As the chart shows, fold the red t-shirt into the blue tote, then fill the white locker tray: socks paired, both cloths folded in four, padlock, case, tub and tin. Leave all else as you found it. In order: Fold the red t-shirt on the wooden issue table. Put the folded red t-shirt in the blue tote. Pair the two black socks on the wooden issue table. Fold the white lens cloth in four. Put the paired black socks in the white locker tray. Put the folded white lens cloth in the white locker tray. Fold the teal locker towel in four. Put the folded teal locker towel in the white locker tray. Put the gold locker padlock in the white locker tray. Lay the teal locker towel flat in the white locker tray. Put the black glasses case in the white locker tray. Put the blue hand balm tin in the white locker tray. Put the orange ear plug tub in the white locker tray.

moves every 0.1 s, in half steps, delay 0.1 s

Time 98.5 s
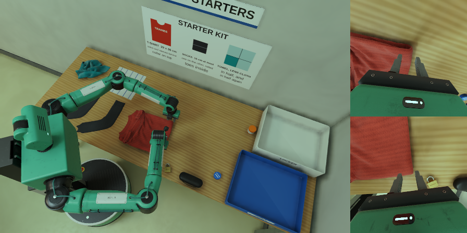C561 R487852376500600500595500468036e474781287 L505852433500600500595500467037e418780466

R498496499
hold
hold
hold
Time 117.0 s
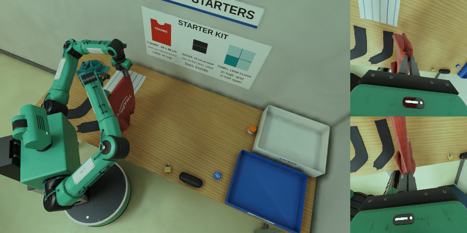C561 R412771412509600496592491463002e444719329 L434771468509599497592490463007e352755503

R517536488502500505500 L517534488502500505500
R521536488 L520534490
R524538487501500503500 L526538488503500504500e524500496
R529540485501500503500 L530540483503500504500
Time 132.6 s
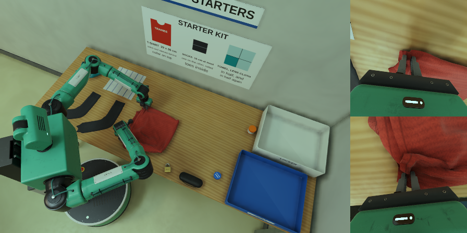C561 R426870399500600500593500463013e467776326 L456869468501600499593499463013e373784500

R507502494 L504504495
R507504494 L504504495
R507504494 L504504495
hold
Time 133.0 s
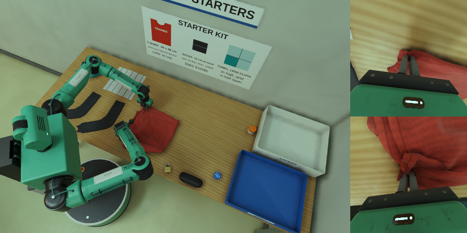C561 R427870398500600500593500463007e467776325 L457868467500600500593500463008e374784500

hold
L501504498
hold
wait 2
R502496496499500502500 L499498497
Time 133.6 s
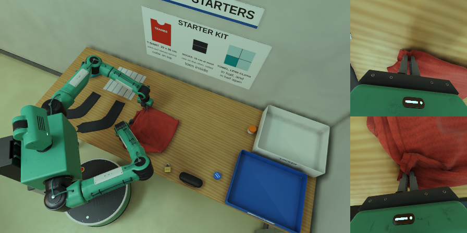C561 R428870398500600500593500463007e467776324 L458868467500600500593500463008e375784499

R504488495501500503500e503492493 L502490496501500503500
R506476492503500504500e507486485 L504480495500500504495e513490495
R507466490502500505495e507480479 L505468494502500505500
R505462489502500505500e507486475 L503462493504500506500
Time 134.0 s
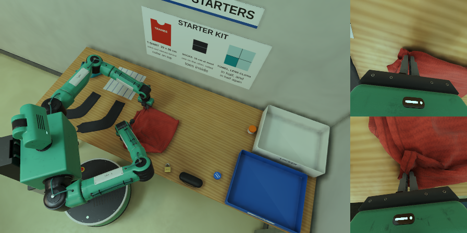C561 R429867397498600501593502463005e468774323 L458866467498600500593502463004e376782499

R505454494502500505500 L507454494502500505500
R504458491502500505500 L504462495502500505500
R505458494504500506500 L508458497502500505500e522478490
R503472493 L503472495504500506500
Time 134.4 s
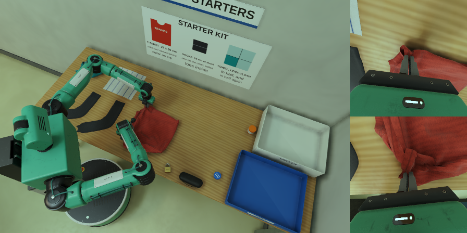C561 R430858396494600503593506463004e470770317 L460858466494600502593506463004e378781498

R503480495501500503500 L502480496
L499490497
hold
hold
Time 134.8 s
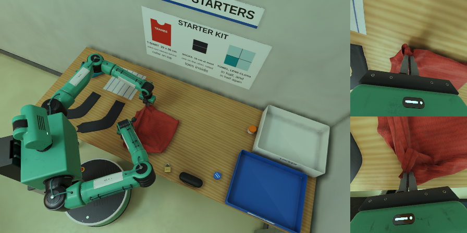C561 R431855396492600503592508463004e470768315 L460854466492600503592508463004e380778497

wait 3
R499498497 L499500497
L500500496
hold
hold
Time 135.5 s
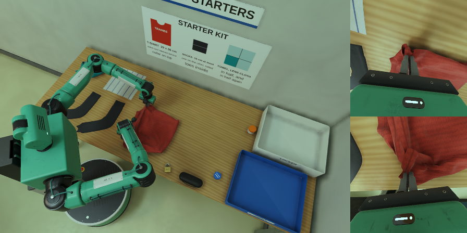C561 R431855395492600503592508463004e470768315 L461855466492600503592508463004e380778497

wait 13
R502488492501500503500 L504486497501500503500
R506476487502500505500 L509474495502500505500
R512460479503500508500 L515458492503500508500
R516448474505500509500 L519448491505500509500
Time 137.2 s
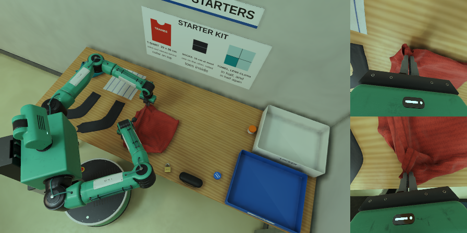C561 R431852395490599504592510463004e471768312 L462852466491599503592510463004e381777497

R517440473506500511500 L522440490507500510500
R514442474506500511500 L522440490506500511500
R512454479503500508500 L517452492
R509468486502500505500e500488476 L511466494502500505500e525482485
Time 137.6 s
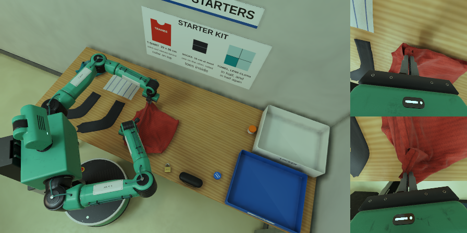C561 R435841390483598507591518463004e473765301 L466841464484598507591518463004e388773493

R502482492 L504482497
hold
hold
hold
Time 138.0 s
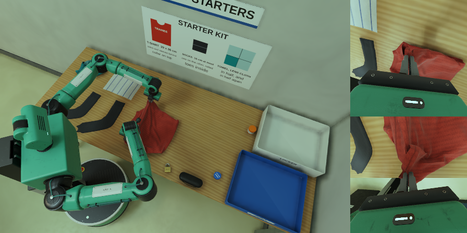C561 R436837388481598508591521463004e473763298 L468837463481598508591520464004e391770491

hold
B501499500
B506496500
B513491500
B521485500
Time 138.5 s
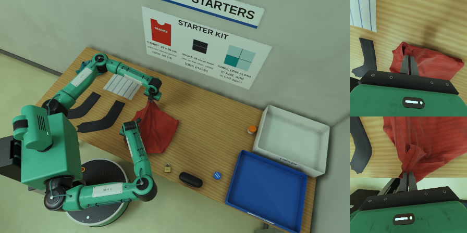C561 R437837387481598508591520463004e474763297 L469837463482598507591520464004e392770491

L504500495501500503500 B528480500
B535475500
L499498497 B541471500
L498498499 B546467499
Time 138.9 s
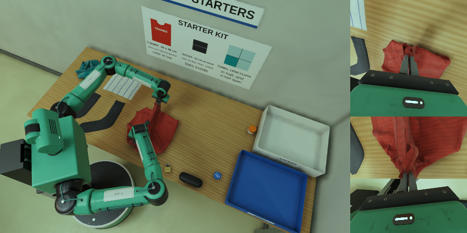C561 R452837383481598508591521463004e487763293 L484837458481598508591521463004e405770486

B550464499
B554462499
B556460500
B558459499
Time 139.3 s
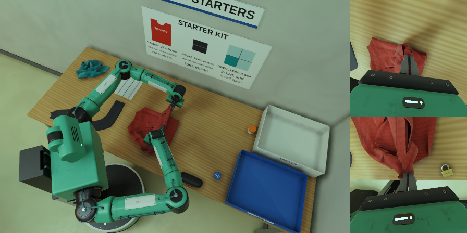C561 R477837374481598508591521463004e511763285 L509837450481598508591521463004e429770478

B558459499
B557459499
B555460500
B553463500
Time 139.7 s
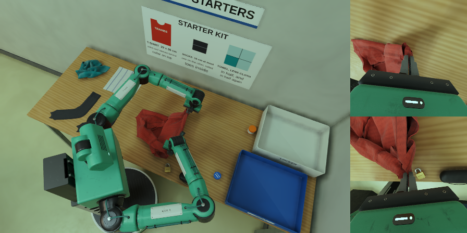C561 R506837365481598508590521463004e539763276 L538837440481598508591521463004e457770469

B549466499
B544469499
B539472499
B533476500
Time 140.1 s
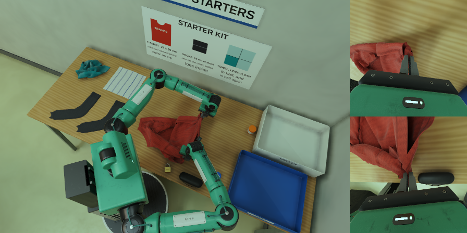C561 R529837357481598508590521463004e563763268 L561837433481598508591521463004e482770461

B526481500
B519487500
B511492500
hold
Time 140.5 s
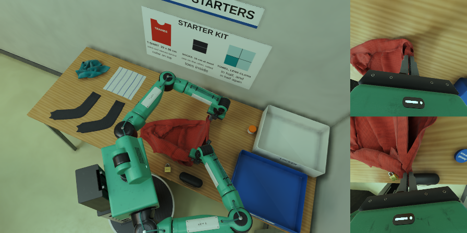C561 R541837353481598508590521463004e576763263 L573837428481598508590521463004e495770457

hold
hold
hold
hold
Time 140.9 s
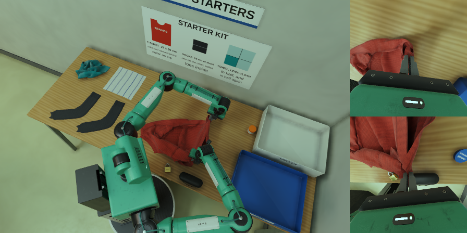C561 R540837353481598508591521463004e577763263 L573837429481598508591521463004e496770456

hold
R499498497
hold
hold
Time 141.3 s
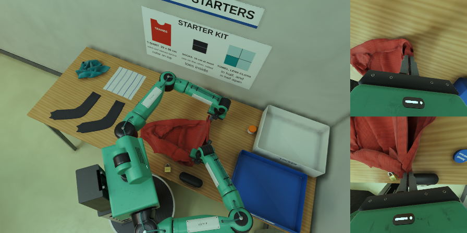C561 R541837353481598508590521463004e577763262 L573837428481598508591521463004e496770456

hold
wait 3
R504504497 L504504497
R511512496501500503500 L509512495501500503500
R520524494502500505500 L518522495504500506500
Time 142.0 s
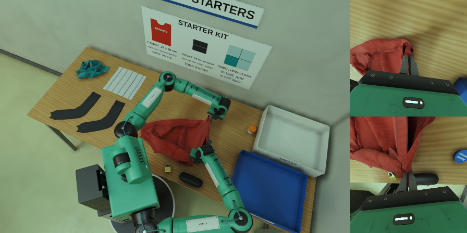C561 R541837353481598508590521463004e577763262 L573837429481598508591521463004e497770456

R528532493503500508500 L525530494505500509500
R533536491505500509500 L531534495505500509500
R533536491505500509500 L531536495503500508500
R532536493504498506500 L529536494504500506500
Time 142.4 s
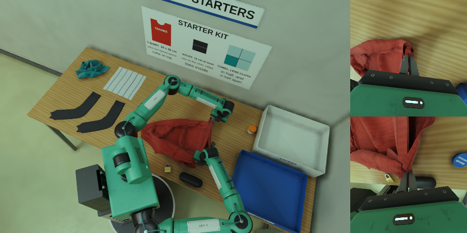C561 R546844352476597510589526463004e578770259 L579844428475596510589527464004e504774451

R531536495504498506500 L529536494504500506500
R529538494503500508500 L529538494506500507500
R530540492505500509500e500538491 L529538494505500509500
R530540492505500509500e499536493 L527540495505500509500
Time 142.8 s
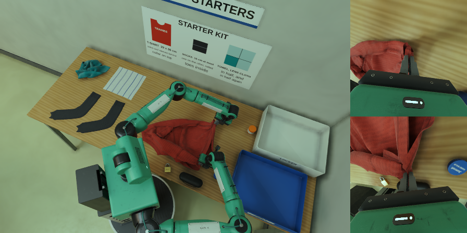C561 R553852351470595512588532465004e579778255 L585852427470595512588532464004e513779443

R528540493505500509500e499534493 L525540494505500509500
R522540495503500508500e498540495 L522540495505500509500e543532441
R522540495503500508500e497540496 L520538494503500508500e541530440
R518530495504500506500 L516526494504500506500
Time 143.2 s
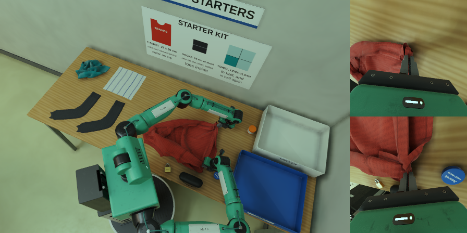C561 R559861350464592514586539466004e579785253 L591861426463592514585539466004e521785433

R511520496503502504500 L509520495
R503508499 L504508497
R500500500500500500500
R498498499
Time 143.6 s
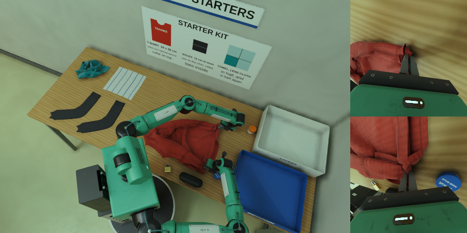C561 R562866349461591516584542466004e578789252 L594866425461591516584542466004e525788427

hold
hold
R498498499500500500510 L498496499500500500510
L498496499500500500509
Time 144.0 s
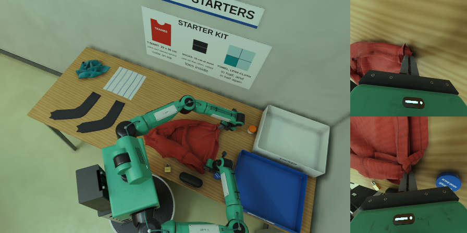C561 R562866349461591516584542466006e578789253 L594866426461591516584542466004e525788427

R498498499
R498498499500500500497 L496498498
hold
hold
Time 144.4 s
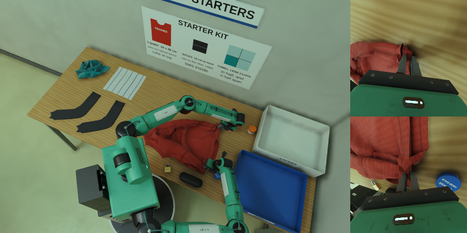C561 R562866349461591515584542466011e578789253 L594866426461591516584542466013e526788426

R498498499500500500515 L496498498500500500513
hold
hold
hold
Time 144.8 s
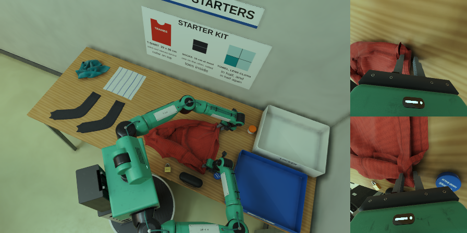C561 R562866350461591515584542466026e578789253 L594866426461591516584542466026e525788427

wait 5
R498498499
hold
hold
hold
R501492498501500498500 L501492498
R504484495500500496500 L506486496499500497500
R511474494499500493500 L511478494499500493500
R514466493495500491500 L513470491498500490500
R516460494494500489500 L512464492494500489500
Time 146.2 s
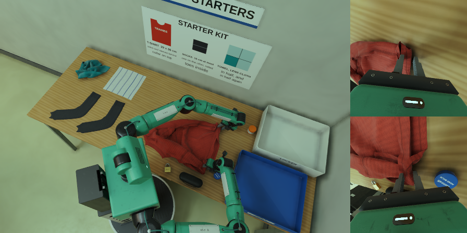C561 R563863349463592515585540466026e578787252 L595864425463592515585540466026e526787427

R515456500495500487506 L510458493493500486506
R514448509492500483500 L502448496493500481500
R509440518492500479512e499440539 L495438497492500479506
R508434526489500475500 L489430499489500475500e456462557
